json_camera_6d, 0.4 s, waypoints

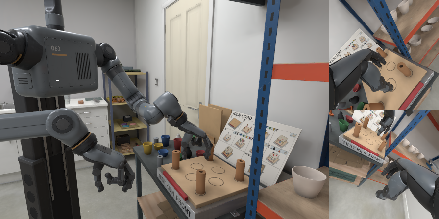R -146 216 537, 0 98 21, 99 -3 16, 50, tips 17 13 124, 27 80 125, 6 80 125, -13 40 67. L 115 170 707, 0 98 20, -99 2 -10, 65, tips 16 -6 124, 27 -87 125, 6 -88 124, -13 -40 67. Base. Camera 498, 0 -98 -21
{"right": {"position": [-0.146, 0.216, 0.537], "rotation": [-0.159, -0.209, 0.965, 0.987, -0.031, 0.155], "gripper": 0.050, "thumb": [0.017, 0.013, 0.124], "index": [0.027, 0.080, 0.125], "middle": [0.006, 0.080, 0.125], "ring": [-0.013, 0.040, 0.067]}, "left": {"position": [0.115, 0.170, 0.707], "rotation": [0.100, 0.198, -0.975, -0.995, 0.024, -0.097], "gripper": 0.065, "thumb": [0.016, -0.006, 0.124], "index": [0.027, -0.087, 0.125], "middle": [0.006, -0.088, 0.124], "ring": [-0.013, -0.040, 0.067]}, "base": [0.000, 0.000, 0.000]}

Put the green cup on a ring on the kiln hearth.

{"right": {"position": [-0.146, 0.215, 0.538], "rotation": [-0.158, -0.208, 0.965, 0.987, -0.031, 0.155], "gripper": 0.050, "thumb": [0.017, 0.014, 0.124], "index": [0.026, 0.080, 0.125], "middle": [0.006, 0.080, 0.125], "ring": [-0.013, 0.040, 0.067]}, "left": {"position": [0.085, 0.142, 0.852], "rotation": [0.452, 0.181, -0.873, -0.892, 0.094, -0.443], "gripper": 0.068, "thumb": [0.016, -0.004, 0.124], "index": [0.027, -0.089, 0.125], "middle": [0.006, -0.089, 0.124], "ring": [-0.013, -0.040, 0.067]}, "base": [0.000, 0.000, 0.000]}
